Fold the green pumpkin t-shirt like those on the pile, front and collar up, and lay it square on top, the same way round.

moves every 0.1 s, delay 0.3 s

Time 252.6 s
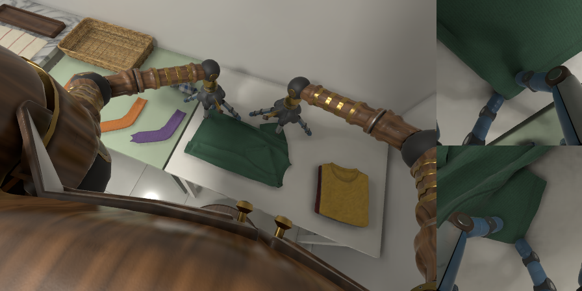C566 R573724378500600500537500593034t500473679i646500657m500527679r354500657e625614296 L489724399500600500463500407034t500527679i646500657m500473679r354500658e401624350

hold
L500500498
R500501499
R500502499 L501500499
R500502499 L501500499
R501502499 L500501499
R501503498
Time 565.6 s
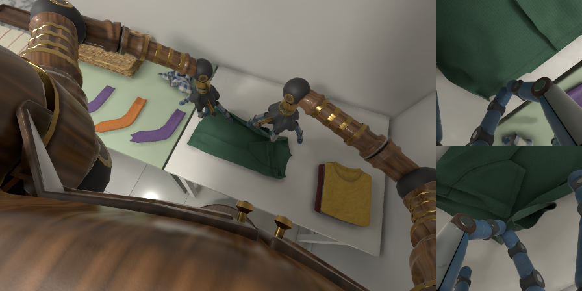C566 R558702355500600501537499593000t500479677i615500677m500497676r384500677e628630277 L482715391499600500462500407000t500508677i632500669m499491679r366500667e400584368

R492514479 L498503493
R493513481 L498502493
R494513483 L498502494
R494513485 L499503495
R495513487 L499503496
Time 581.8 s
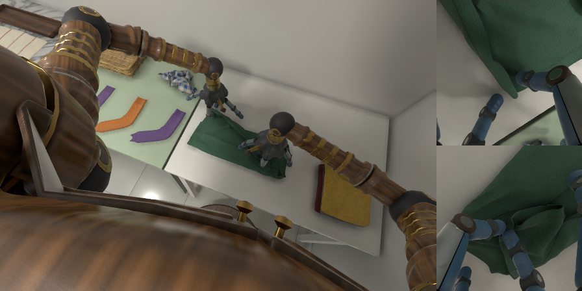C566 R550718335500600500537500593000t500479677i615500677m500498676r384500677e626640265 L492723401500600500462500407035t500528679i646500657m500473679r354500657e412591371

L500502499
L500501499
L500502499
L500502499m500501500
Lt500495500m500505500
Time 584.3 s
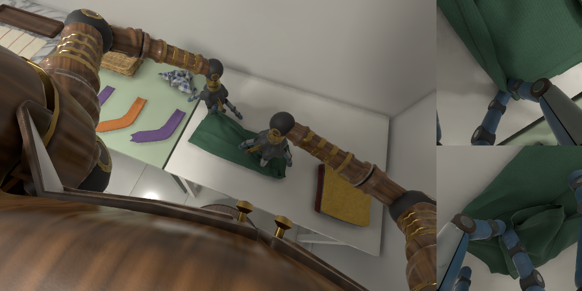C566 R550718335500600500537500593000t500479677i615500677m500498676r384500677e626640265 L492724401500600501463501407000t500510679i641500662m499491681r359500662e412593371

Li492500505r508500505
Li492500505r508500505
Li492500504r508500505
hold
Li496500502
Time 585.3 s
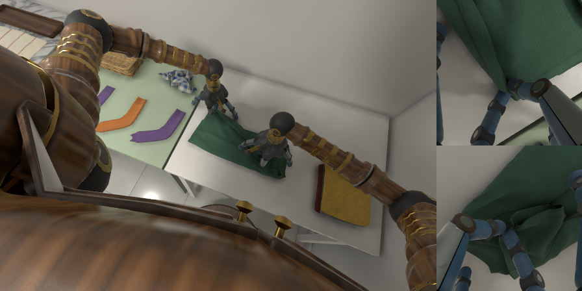C566 R550718335500600500537500593000t500479677i615500677m500498676r384500677e626640265 L492724401500600501463501407000t500509679i619500676m500491681r380500676e412593371

Lr503500501
Lr502500501
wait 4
L498497496
L497494493
L496490492
L495487492499500501500
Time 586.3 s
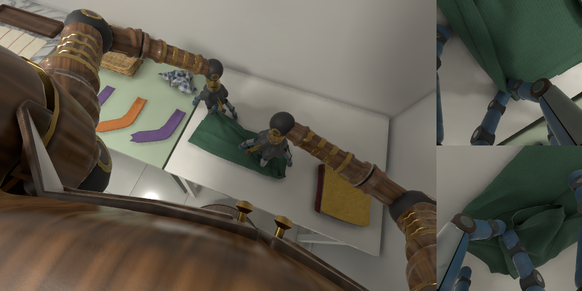C566 R550718335500600500537500593000t500479677i615500677m500498676r384500677e626640265 L492724401500600500463501407000t500509679i616500677m500490681r384500677e412593371

L496487492
L497489493
L498493496
hold
hold
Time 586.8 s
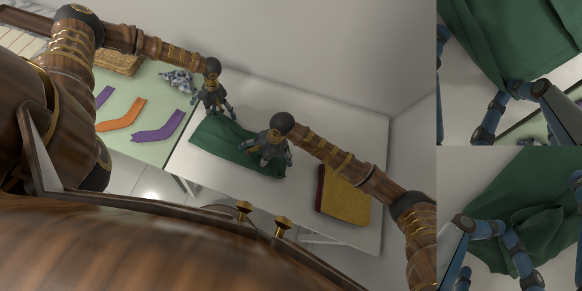C566 R550717335500600500537500593000t500479677i615500677m500498676r384500677e626640265 L490719397500600500462499407000t500509679i616500677m500491681r384500677e409589371

hold
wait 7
L499498497
R501500499 L497497494
R501500498 L495497492e496497499
L494498491501499499500e495497499
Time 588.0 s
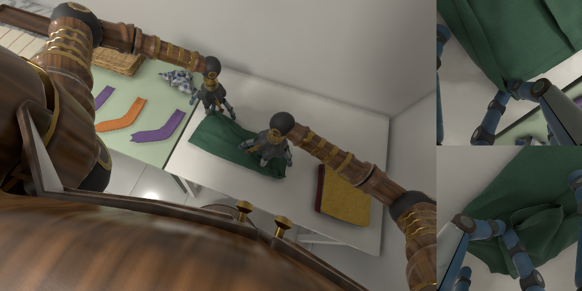C566 R550718335500600500537500593000t500479677i615500677m500498676r384500677e626640265 L489718397499600499463499407000t500509679i616500677m500491681r384500677e408588370

R500500498 L494498490
R500501498500500501500 L493499489
L493500489
R500500498 L493501489
R500500497 L494502489
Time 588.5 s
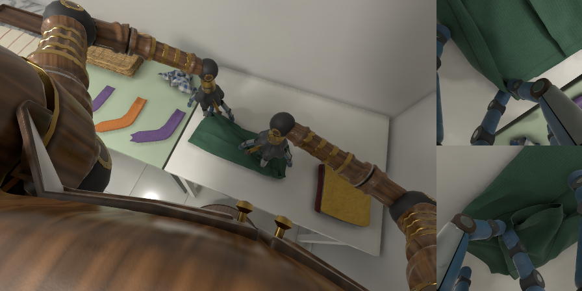C566 R550718335500600500537500593000t500479677i615500677m500498676r384500677e626640264 L487717393500600500463500407000t500509679i616500677m500491681r384500677e404587369

L495503490
R500500498 L496504492
L497503493
hold
L500500498
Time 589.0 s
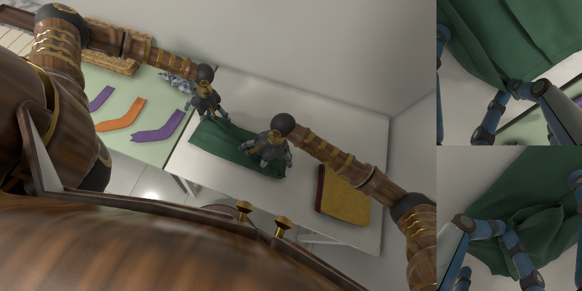C566 R550718334500600500537500593000t500479677i615500677m500498676r384500677e626640263 L484718388500600500463500407000t500509679i616500677m500491681r384500677e400587368

hold
hold
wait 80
L499499497
R500499498 L497500494
L496500492
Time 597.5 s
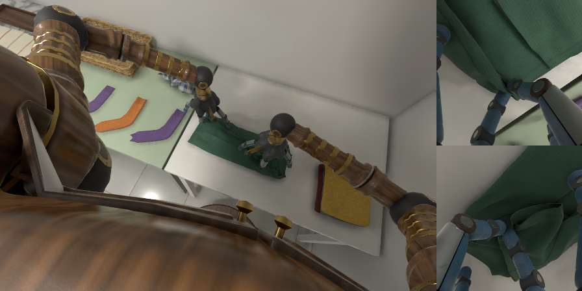C566 R550718334500600500537500593000t500480676i615500677m500498677r384500677e626641263 L483719386500600500463500407000t500509679i616500677m500491681r384500677e399588367

L496500492e501498501
L496500493500501501500e502499501
R500499499501500499500 L498500494e501501500
L499500496e501501500
R500500498500500500500
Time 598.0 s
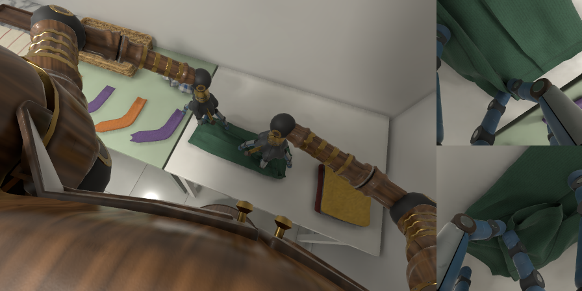C566 R550718334500600500537500593000t500480676i615500677m500498677r384500677e627641263 L481720384500600500463500407000t500509679i616500677m500491681r384500677e398588367

hold
hold
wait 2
R500499497 L499499498
R499499496t500515492i506500497m500480484r495500497 L498499496t500481487i505500498m500530477r495500497
R499499494t500506498i519500490m500503497r483500491 L498499495t500498494i518500490m500508490r483500491
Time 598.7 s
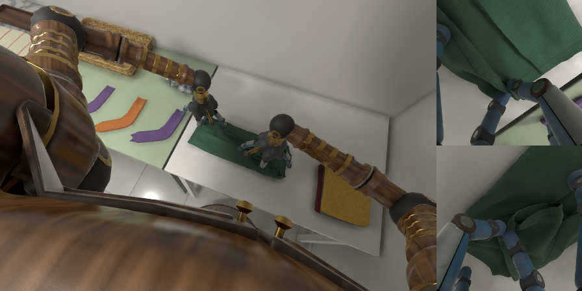C566 R550718334500600500537500593000t500480676i615500677m500498677r384500677e626641263 L480720383500600500463500407000t500509679i616500677m500491681r384500677e398588366

R498499494t500497502i520500489m500525505r479500487 L499499494t500512499i522500487m500487499r483500490
R498499494t500494503i520500487m500523502r481500487 L499499494t500516501i520500486m501485499r480500487
R498499494i514500489m500522502r485500489 L499499495t500516503i514500489m501483502r484500488
R499500493i509500492m500510500r490500492 L499499495t500506501i509500493m500492501r488500491
R499500494i504500496m500504500 L499499495m500498500
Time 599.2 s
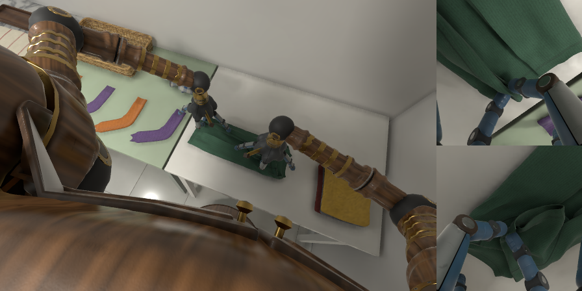C566 R549718332500600500537500593011t500480677i634500667m500511678r367500667e626641263 L479720381500600500463500407010t500516677i635500667m500486677r369500669e397588366

R499499496i505500496 L499499496m500501500
Ri503500497 L500499498500499499500t500499500
Ri504500496
Ri502500498 L500499499500500500500
L500498499
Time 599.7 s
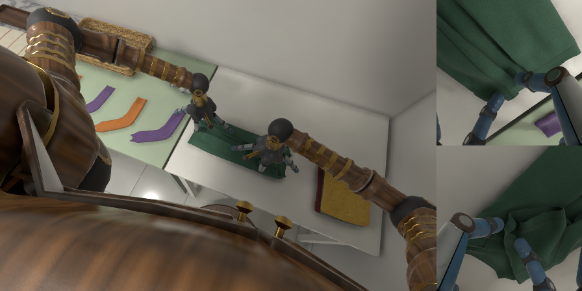C566 R548718330500600500537500593030t500475679i644500660m500525678r354500658e626642261 L479720379500600500463500407031t500526679i646500657m500475679r355500659e396588365

R501495498 L500494499r498500498
R500489497 L501489498
R500485497 L500486498
R499483497 L499484497e500488503
R500481498 L499482497
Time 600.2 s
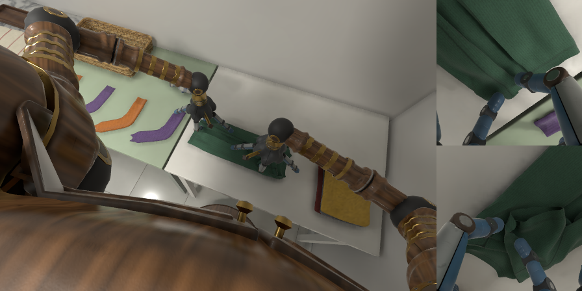C566 R548717330500600500537500593030t500475679i646500657m500525678r354500658e627641261 L479719379500600500463500407030t500525679i646500658m500475679r356500659e395588365

R501481499 L500481496
R502482499499500500500e504494506 L500481495499500501500
R503483500e504493506 L499481493
R508483502e506492504 L497481490498500501500
R513483504 L496482486498500501500
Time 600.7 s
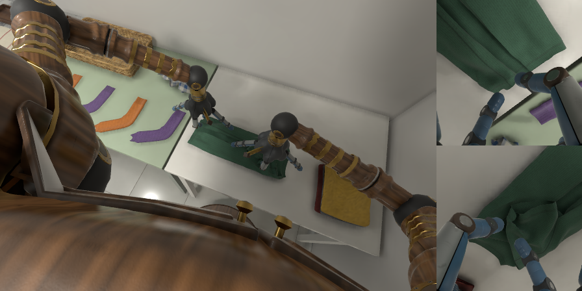C566 R548707329500600500537500593030t500475679i646500657m500525678r354500658e628640262 L478710378500600500463500407030t500525679i646500658m500475679r356500659e393581365

R520483508 L496483483498500501500
R526484511 L495482479498500501500
R532486514 L494483475497500501500e494489498
R535487516 L493485473e495488498
R539488518 L493487472498500501500e493491497
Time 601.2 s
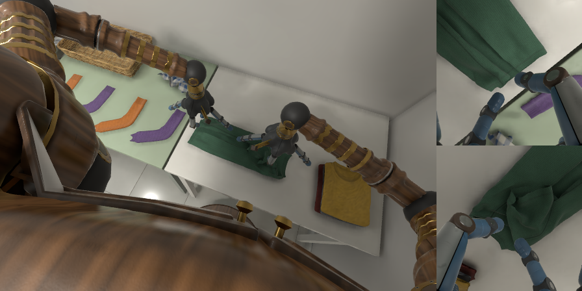C566 R555698332500600500537500593030t500475679i646500657m500525678r354500658e632635263 L476700371498600497463497407030t500525679i646500658m500475679r356500659e390575365

R541490519 L493488470497501501500e495494497
R541492520 L492490469
R541493519 L492491471498500501500
R538495518e511487500 L492493472
R535496517e509488502 L493495474498500501500
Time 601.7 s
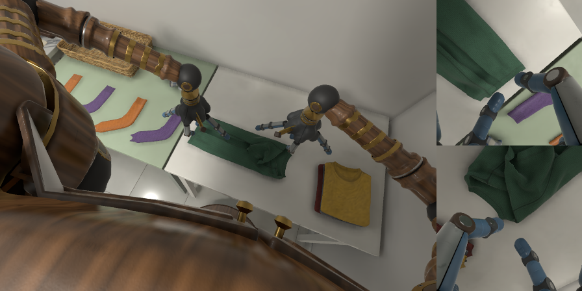C566 R575692342500600499537501593030t500475679i646500657m500525678r354500657e640628262 L472693356497600493462492408030t500525679i646500658m500475679r356500659e385569363

R531498515e506490502 L494496477
R525498511e504492502 L495497482
R514499506e502496502 L497498489
R504499501e500499502
Re500500501
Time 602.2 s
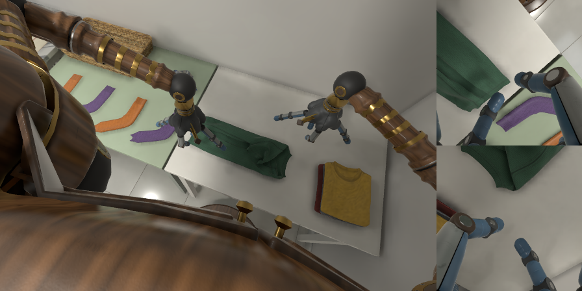C566 R594690352500600499537501593030t500475679i646500657m500525678r354500657e645621261 L468690343496599491463490408030t500525679i646500658m500475679r356500659e381569360

L500500499
hold
hold
R499500499
hold
hold
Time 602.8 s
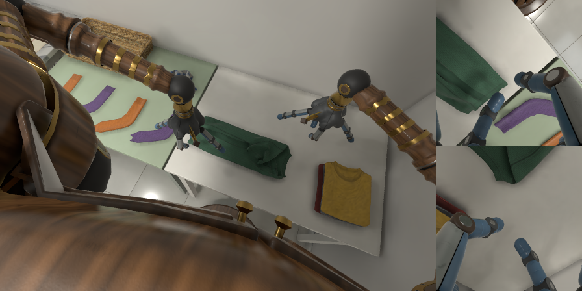C566 R596690353500600499537500593030t500475679i646500657m500525678r354500657e646620261 L467689341496599490463490408030t500525679i646500658m500475679r356500659e380569359

hold
R497502499500501500500t500502499i499500501m500499500r500500501 L507499495t500499500m500501500
R494504499500502501500i497500502r502500502 L515499490501501500500
R492507499499503501500i499500501r501500501 L521500488
R491508499499504500500i499500501r501500501 L524500487501501500500e524513514
R488509498499504500500t500499500i502500499r496500497 L528500485502502499500e528514515
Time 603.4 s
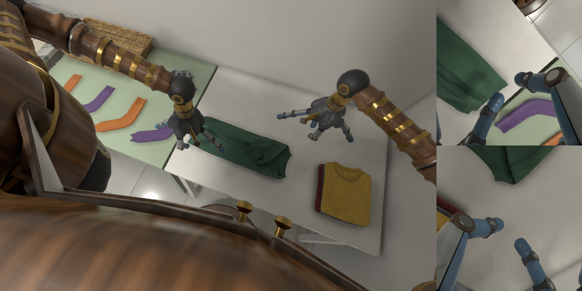C566 R596690353500600500537500593030t500475679i646500657m500525678r354500657e645620261 L468689341496599490463490408030t500525679i646500658m500475679r356500659e381569360

R486510498499504500500r497500497 L530500484502502499500e531516515
R485511498499505500500 L533501483502502499500
R484512498499505501500r498500498 L535502483502502499500
R485512498499505501500 L538502482502503499500
R485512499499505500500 L540502482503503498500e546520512
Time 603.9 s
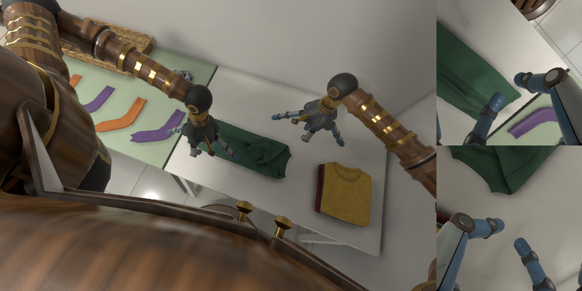C566 R590695353499600497544503590028t500476678i646500658m500524678r355500659e641624264 L482690334497600493460492409028t500524679i646500658m500476679r356500659e394577367

R485512499499505500500 L541503483503503498500e548519510
R485511498499505501500 L542504484503502499500e549520508
R488509498499504501500 L542504483502502499500e549519505
R489508499499504500500 L542504484502503498500e548516502
R490507499499503500500 L542505485503503498500e547516500
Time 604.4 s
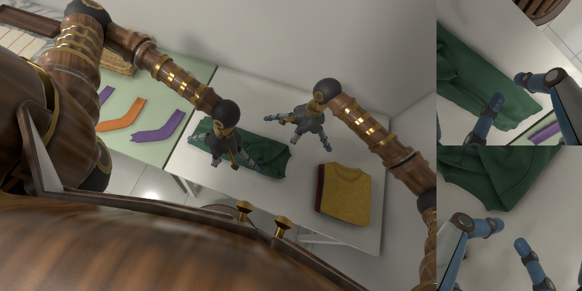C566 R581702353498600495553505585029t500476678i646500657m500524678r356500659e635630266 L503691325498600498456497410028t500524679i646500658m500476679r356500659e417589374

R492505499500502500500 L541506485503503498500e546516497
R496502499 L539507487502503498500e543513495
L538507489502504498500e540510494
L536510491502504499500e537510493
L535512493502503499500e534510492
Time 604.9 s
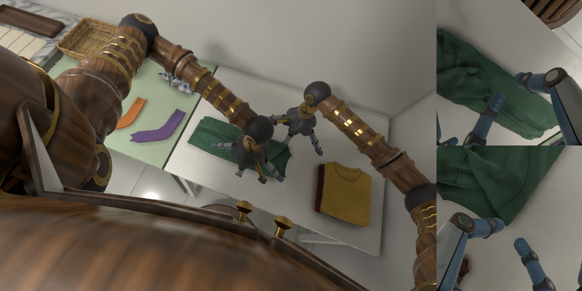C566 R575707352497600493558507581029t500476678i646500657m500524678r356500659e631633268 L526694317500600502451502413028t500524679i646500658m500476679r356500659e445599374

L532514495502503498500e530508492
L529514496501504498500
L525513497501503499500
L522511497501502499500
L519510498501502499500
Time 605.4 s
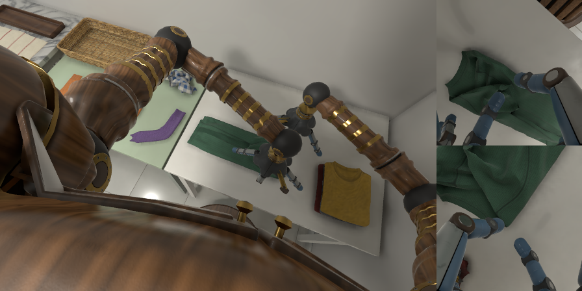C566 R575707352497600493558507581029t500476678i646500657m500524678r356500659e631633268 L544700313500600505446504416028t500524679i646500658m500476679r356500659e466604370

L515508499501502499500e513502495
L508504499e507500498
Le501499500
L499499499500500499500
hold
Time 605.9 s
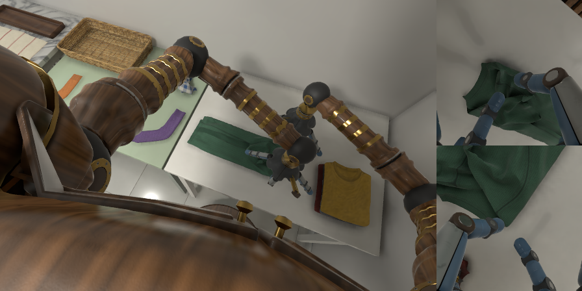C566 R575707352497600493558507581029t500476678i646500657m500524678r356500659e631633268 L558707312501600507442506419028t500524679i646500658m500476679r356500659e477607366

hold
hold
L498500500
R498499500 L497500501
hold
hold
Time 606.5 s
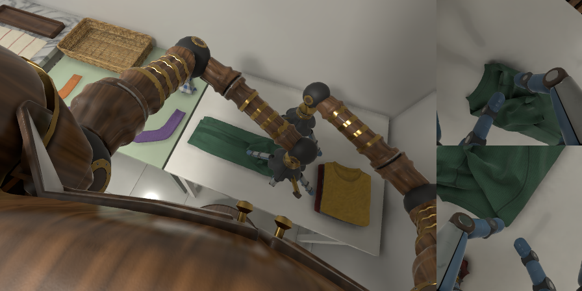C566 R575707352497600493558507581029t500476678i646500657m500524678r356500659e631633268 L559708312502600507442507419028t500524679i646500658m500476679r356500659e477607366

R499499499
hold
R499502499 L499502499
R499507498 L499507499
R500513497499501500500 L499513499500501499500
R500518497e497504500 L500517500
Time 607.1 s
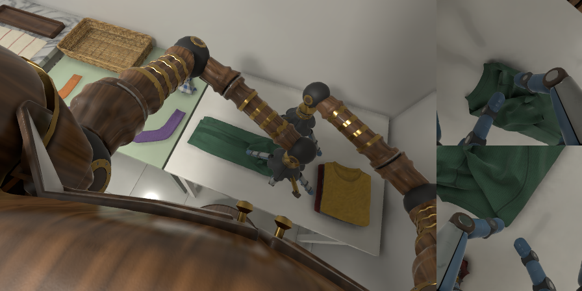C566 R575707352497600493558507581029t500476678i646500657m500524678r356500659e631633268 L559708313502600507442507419028t500524679i646500658m500476679r356500659e477607366

R500520497500501500500e497504499 L500519500
R500520497 L500520499500501500500
R500518496 L500518500
R500515497500501500500 L500514500501501499500e502504497
R500509498 L499509500
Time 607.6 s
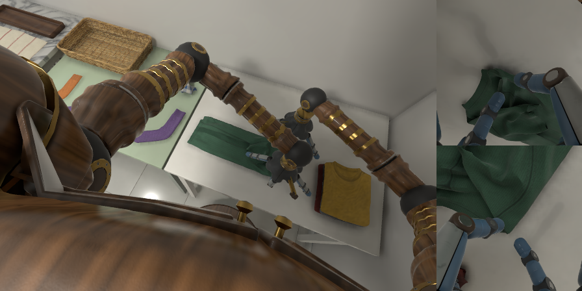C566 R575714352497600492559508580029t500476678i646500657m500524678r356500659e630635267 L559714313503600507441507419028t500524679i646500658m500476679r356500659e477611364

R499503499 L499504499
R499500499
hold
hold
hold
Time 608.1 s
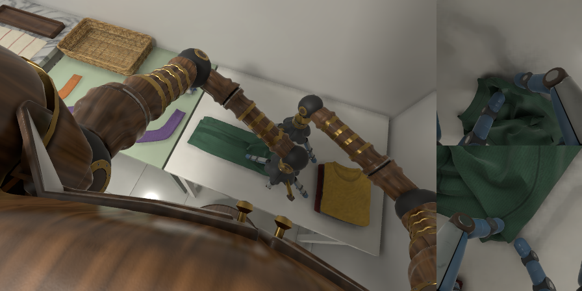C566 R576722350496600492560509579029t500476678i646500657m500524678r356500659e628638265 L560722313503600508440508420028t500524679i646500658m500476679r356500659e478614362

hold
R499501499 L499500500
R498502499 L499501500
R498502499
R499502500 L499501499
R499502500
R499502499
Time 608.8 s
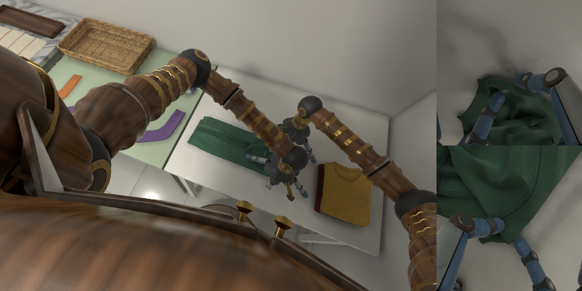C566 R575723350496600492560508579029t500476678i646500657m500524678r356500659e628638265 L560723313503600507440508420028t500524679i646500658m500476679r356500659e477614362

R499502499 L499500500
R499502499 L499501500
R499502499
R498502499t500504501m500496501r498500498 L499500500t500495500m500505500r498500498
R498502498
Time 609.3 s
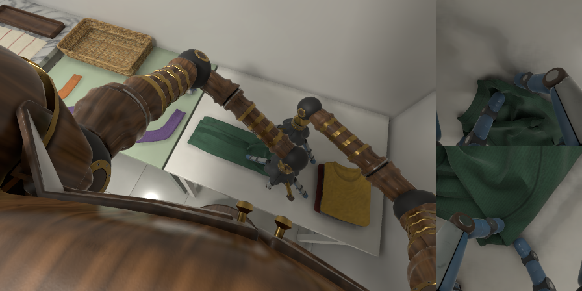C566 R576725350496600492560508579029t500476678i646500657m500524678r356500659e627638265 L560723313503600508440508420028t500524679i646500658m500476679r356500659e478615362

R497502497t500505500m500497501 L499500501t500495500m500505500
Rt500506500m500496501 Lt500495500m500505500
R498502498t500506500m499496501 L500500501t500495500m500505500
R498502498t500505500m499496501 Lt500495500m500506500
R498502497t500506499m499495500 L500501500t500495500m500506500
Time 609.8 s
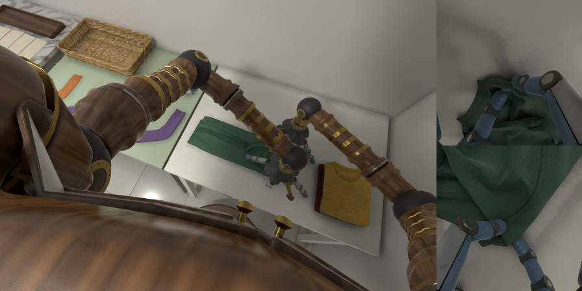C566 R575725350496600493560508579020t500480679i646500657m501519678r357500660e627639265 L560724313503600508440508420019t500519679i646500658m500481679r357500660e478615362

Rt500501499m500495500 L500501501t500495500m500506499
R498503498m500495500 L500501500t500495500m500507499
Rt500499500m500495500 Lt500495500m500507499
Rm500495500 Lt500494499m500502499
Rm500494502 L498502499t500493500m500504498
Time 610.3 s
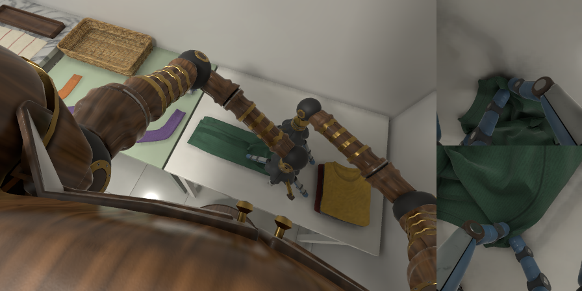C566 R575725350496600492560508580006t500487679i646500657m500512679r357500660e627639264 L561724314503600508440508420004t500511679i646500658m500487680r357500660e478615362

Rm500494501 Lt500488493i498500502m500518490r499500499
Rt500506497i499500501m500491496 Lt500480486i495500505m501532480r503500502
Rt500516491i496500503m499480485r501500500 Lt500473479i491500508m501541470r506500505
Rt500525485i493500506m499469475r504500504 Lt500472480i491500507r507500506
R498503498t500526483i492500506m499465471r507500506 Li492500506r505500504
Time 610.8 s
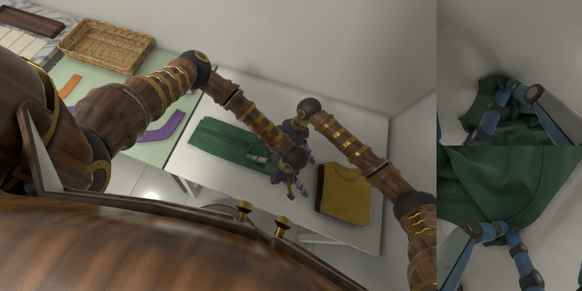C566 R575724350497600493560508579002t500483680i646500657m501505681r357500660e627639265 L561724314504600508440508420000t500508681i645500658m499488681r358500661e478615362

Ri492500506r507500505 L498501499i492500506r505500503
Ri492500506r507500505 Li492500505r504500503
R498502498i492500505m499465472r507500505 Li493500505
Ri492500505r507500505 Lr499500499
Ri492500505r505500503 Li496500502
